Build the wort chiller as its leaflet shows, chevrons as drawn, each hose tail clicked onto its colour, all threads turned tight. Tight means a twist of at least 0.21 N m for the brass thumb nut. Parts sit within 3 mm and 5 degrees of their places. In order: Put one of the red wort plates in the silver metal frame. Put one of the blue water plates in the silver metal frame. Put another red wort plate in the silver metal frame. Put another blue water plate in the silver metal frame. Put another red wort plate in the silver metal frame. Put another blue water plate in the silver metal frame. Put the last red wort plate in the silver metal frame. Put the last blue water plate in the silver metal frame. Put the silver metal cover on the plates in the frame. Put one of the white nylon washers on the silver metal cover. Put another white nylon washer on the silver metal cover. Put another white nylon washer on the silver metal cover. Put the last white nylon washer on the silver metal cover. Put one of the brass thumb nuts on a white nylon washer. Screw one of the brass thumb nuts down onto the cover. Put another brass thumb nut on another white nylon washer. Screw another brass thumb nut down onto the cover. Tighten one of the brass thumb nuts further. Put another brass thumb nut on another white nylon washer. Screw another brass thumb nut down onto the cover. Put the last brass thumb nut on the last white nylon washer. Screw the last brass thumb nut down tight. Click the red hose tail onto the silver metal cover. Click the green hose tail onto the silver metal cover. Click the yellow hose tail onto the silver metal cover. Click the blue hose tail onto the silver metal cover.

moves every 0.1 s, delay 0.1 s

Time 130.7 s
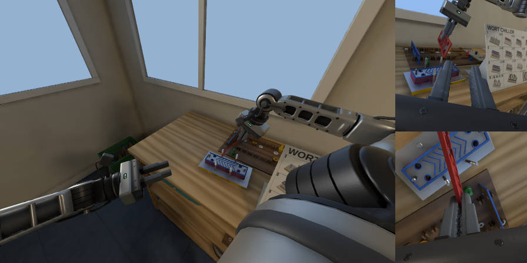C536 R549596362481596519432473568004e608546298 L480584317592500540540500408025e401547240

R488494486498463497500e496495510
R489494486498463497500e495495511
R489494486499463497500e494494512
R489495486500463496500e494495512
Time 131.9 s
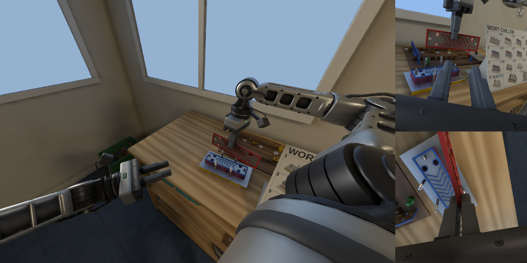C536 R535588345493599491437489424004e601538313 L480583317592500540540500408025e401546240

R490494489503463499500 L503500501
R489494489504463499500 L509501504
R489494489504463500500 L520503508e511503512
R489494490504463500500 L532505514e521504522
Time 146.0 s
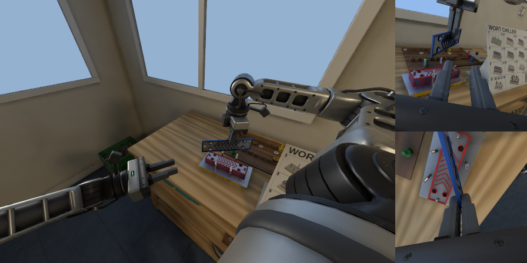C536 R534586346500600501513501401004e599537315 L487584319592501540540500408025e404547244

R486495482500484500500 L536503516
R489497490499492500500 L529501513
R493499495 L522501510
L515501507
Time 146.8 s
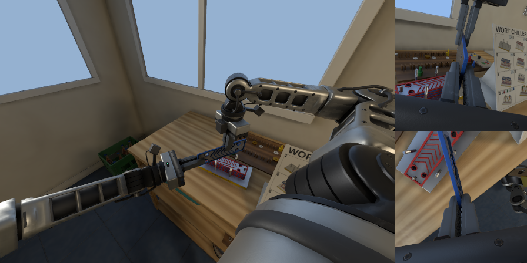C536 R528584337500600500540500408004e597536317 L507586328592501540540500408004e418552255

hold
hold
R500500501500500500540
R500500501500500500540
R500500500500500500540
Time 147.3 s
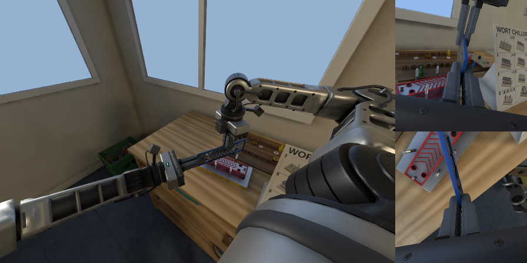C536 R528584337500600500540500408006e597536318 L507586328592501540540500408005e418552254

R500500499500500500539
hold
hold
R499500499 L500499500495500497500
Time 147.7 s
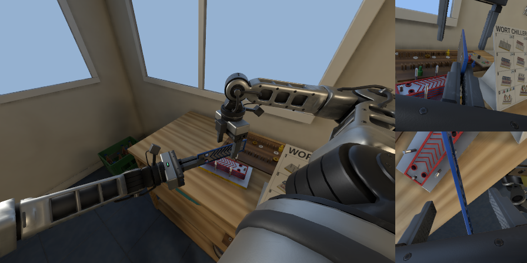C536 R528584337500600500540500408076e597536318 L507586328592501540540500408005e418552255

R495501498 L500499500485500492500
R492501497 L500500500471500487500
R492501496 L500500500458500482500
R494501497 L501499500451500479500
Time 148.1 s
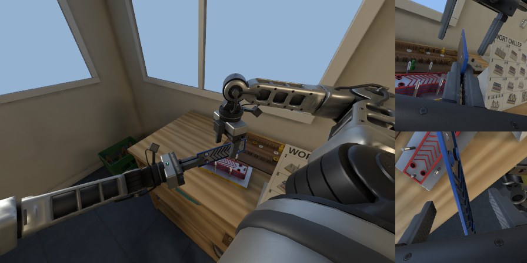C536 R526584336500600500540500408076e596535319 L507586328592500540538475411005e419550255

L501499500449500477500
L500500500450500478500e505491504
L500500500451500479500
L500500500459500482500e501499501
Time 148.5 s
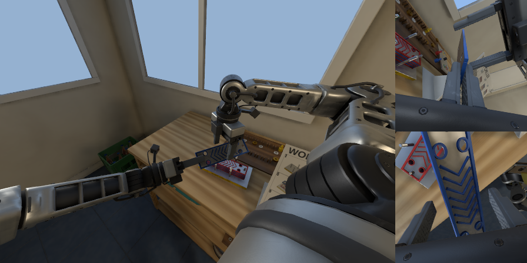C536 R524585335500600500540500408076e594535320 L507586328592500540520413455005e421545258

L500501500471500487500
L500500500483500492500
L500499500
hold
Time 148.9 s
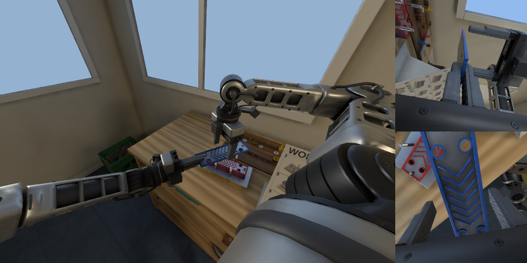C536 R524584335500600500540500408076e595535320 L507586328592500540501400499005e422544258

hold
R500502499500501500500
R501504498
R502505497
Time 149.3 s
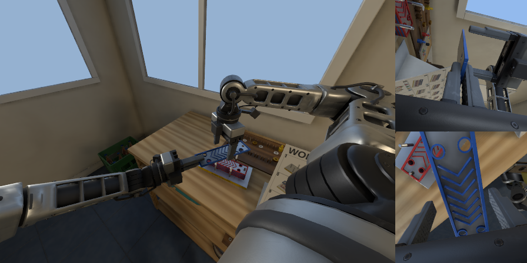C536 R524585335500600500539500408076e595535320 L507586328592500540501400500005e422544258

R502505498500501500460
R502504499500501500460
R501501499500500500460
R500500499500500500490
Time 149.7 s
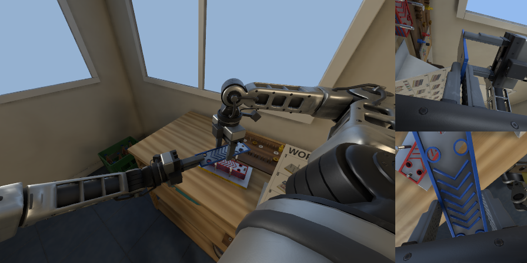C536 R525587335500600500539500408057e595535319 L507586328592501540501400500005e422544258

R500500500500499500490 L499499500500500500520
R500500500500499500490
hold
hold
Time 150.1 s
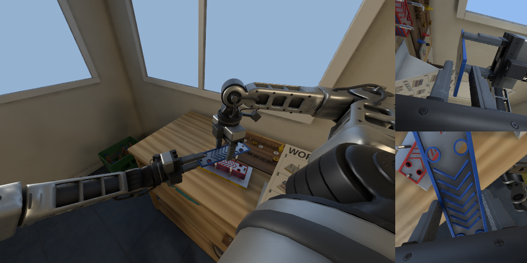C536 R525587335500600500539500408057e596535319 L507586328592501540501400500025e422544258

hold
R505500502500501500500 L495500498
R510502506500503500500 L489499495
R516510515500512500500 L479498490
R518520523500522500500 L470497487
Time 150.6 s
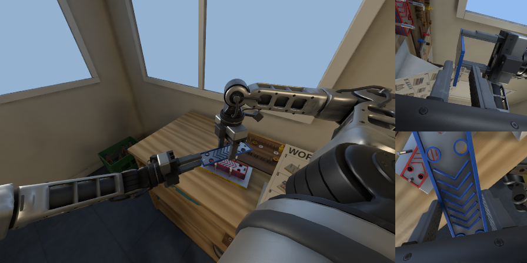C536 R528587336500600500536500407057e597536317 L503586326592501540501400500025e420543258

R515529528500532500500 L464497484
R511533530501538500500 L463496483
R509535530501540500500 L466496485
R508534529500539500500 L472497488
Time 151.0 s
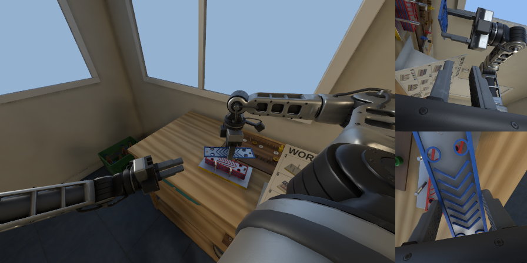C536 R534600348500600500487500401057e598537316 L488584320592501540501400500025e410538251

R506531523500530500500 L481499492
R503526515501519500500 L488499495
R502518507501510500500 L495499497
R501509502
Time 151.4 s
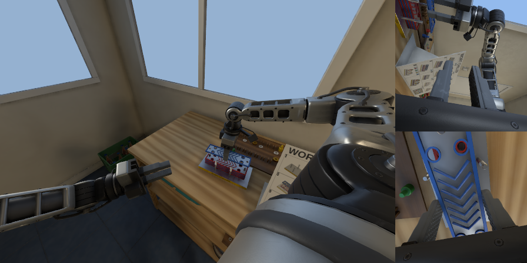C536 R536613357500600500450500413057e595537319 L481583317592501540501400500025e405536247

R500503500
hold
R499500500
hold
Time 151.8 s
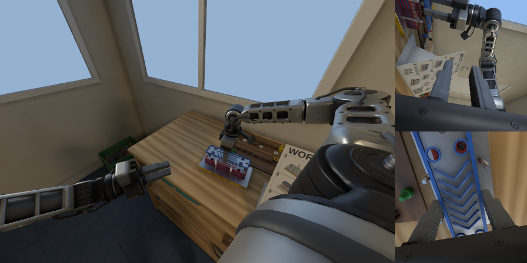C536 R537615357500600500449500414057e594537320 L481583317592501540501400500025e405536246

R500500500
R500502500
R500505500
R500509500
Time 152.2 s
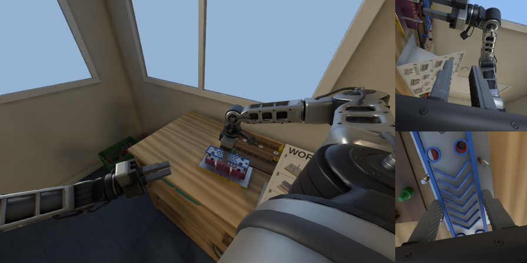C536 R536615357500600500449500414057e594537320 L481583317592501540501400500025e405536246

R500513500499501500500
R500514500
R500513500
R500512500
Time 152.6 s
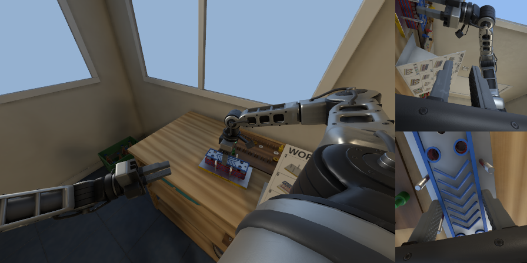C536 R537621357500600499449499414057e593537322 L481583317592501540501400500025e405536246

R500512500
R500508500
R500503500
hold
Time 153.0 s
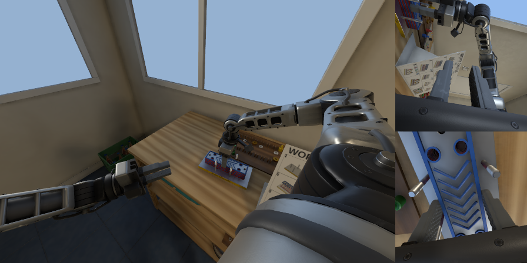C536 R536625357500600499449499414057e591538323 L481583317592501540501400500025e405536247

hold
R500501500500500500511 L496500495
L491500488e489502488
R500495500 L483500477e480502477
R501487500500500500490 L476500468e476499471
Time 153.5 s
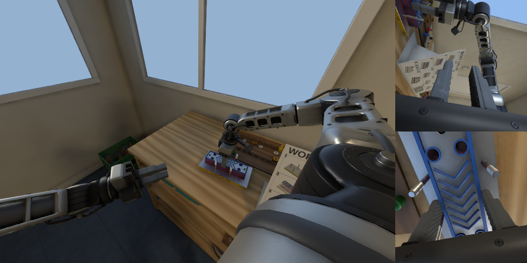C536 R536624357500600499449499414058e591538323 L478583313592501540501400500025e403535244

R504474499500500501477e504500497 L472500461e477493468
R510466498 L472500459
R528473496 L472499459
R545487494500501500500 L471500460
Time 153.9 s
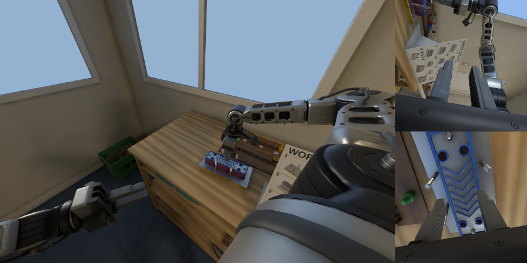C536 R540613357499600500449499414045e595537319 L466584297592501540501400500025e393533230

R554497493 L471500460e485495461
R556500493500501499500 L471500459e486498457
R556500493500502499500e520502462 L471500459
R556500493 L472500460
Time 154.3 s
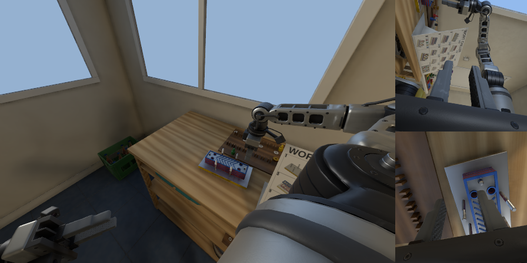C536 R563612354500600500447499415045e607536303 L453583279592501540501400500025e386531213

R556502493500501500500 L474501464e495496463
R556501493500501500500 L478500469e497501465
R555500492500502499500 L484501478e499502475
R556500493 L491500487e500504485
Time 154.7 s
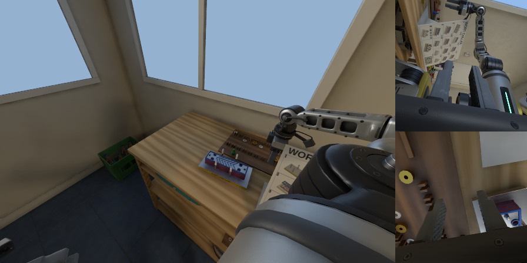C536 R587612350499600500446499416045e613536288 L443584265592501540501400500025e384529197

R556500493500501500500 L496499494
R555500493500501500500
R555500493
R555500494500502499500
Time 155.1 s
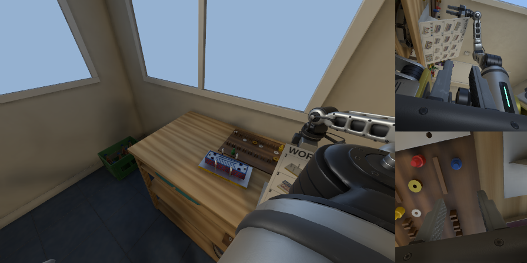C536 R610611347500600500444499417045e615536279 L441583262592500540501400500025e384529193

R556501493e500505494
R555501493
R549501493500501500500
R541500495
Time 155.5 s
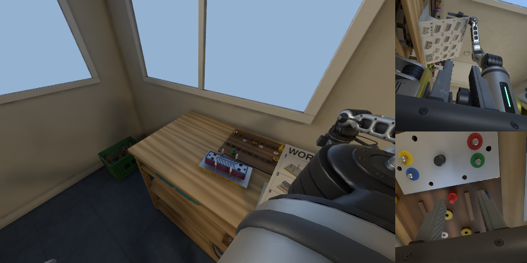C536 R634612344500600499442499418045e615538277 L441584262592500540501400500025e384529193

R529500497501501499500
R518500498
R508500499
hold
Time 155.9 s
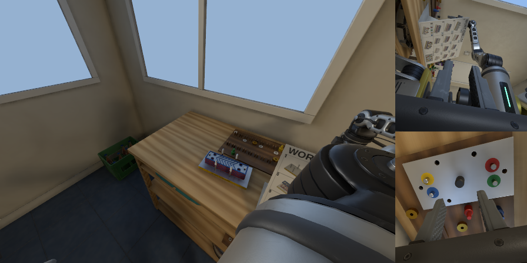C536 R645612342500600500441500419045e615539279 L441584262592500540501400500025e384529193

hold
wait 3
R500500501
hold
hold
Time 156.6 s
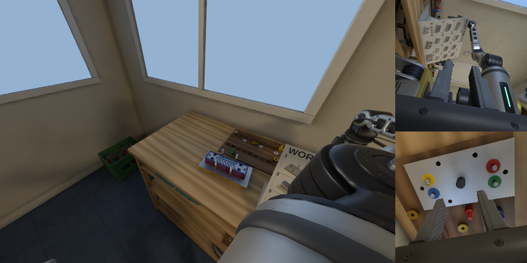C536 R645612343500600500441500419045e615539280 L441584262592500540501400500025e384529193

hold
R500506499499500501500
R500512499
R501521500498500502500
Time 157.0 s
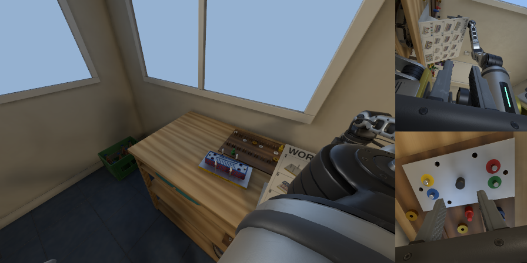C536 R645614343499600499441499419045e615539280 L441584262592500540501400500025e384529193

R501528500497500502500e495516514
R500530500497500502500e494518514
R500528500
R500521500
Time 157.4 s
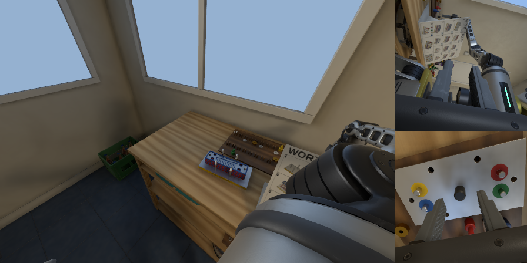C536 R645625342497600496441495419045e613545285 L441584262592501540501400500025e384529193

R500515500500500500500
R500509499
R500505500
R500502499
